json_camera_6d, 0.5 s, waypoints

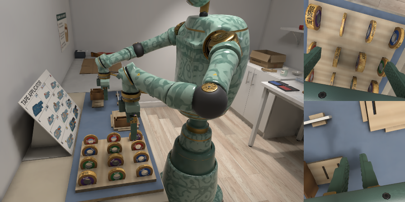R -269 -22 1203, -3 90 43, 22 43 -88, 20. L -79 102 789, -4 90 42, 23 42 -88, 110. Base. Camera 602, 4 -90 -43
{"right": {"position": [-0.269, -0.022, 1.203], "rotation": [0.976, -0.067, 0.209, 0.217, 0.430, -0.876], "gripper": 0.020}, "left": {"position": [-0.079, 0.102, 0.789], "rotation": [0.973, -0.064, 0.220, 0.226, 0.422, -0.878], "gripper": 0.110}, "base": [0.000, 0.000, 0.000]}

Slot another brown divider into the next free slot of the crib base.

{"right": {"position": [-0.349, -0.072, 1.308], "rotation": [0.976, -0.064, 0.209, 0.216, 0.433, -0.875], "gripper": 0.020}, "left": {"position": [-0.079, 0.102, 0.789], "rotation": [0.973, -0.064, 0.220, 0.226, 0.421, -0.878], "gripper": 0.110}, "base": [0.000, 0.000, 0.000]}
